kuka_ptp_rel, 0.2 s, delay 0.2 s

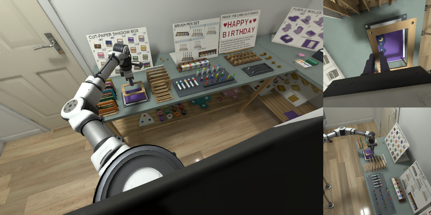R joints -35 79 80 76 -78 -95 52, 853 -28 88, 1 -2 -100, -100 1 -1, 15. Torso joints 668. Base. Camera 238 -24 642, 54 -19 -82, -33 -94 0

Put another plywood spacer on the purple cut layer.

PTP_REL {A1 0.06, A2 -1.57, A3 1.66, A4 -0.79, A5 1.10, A6 2.19, A7 0.43}
GRIP(0.0)
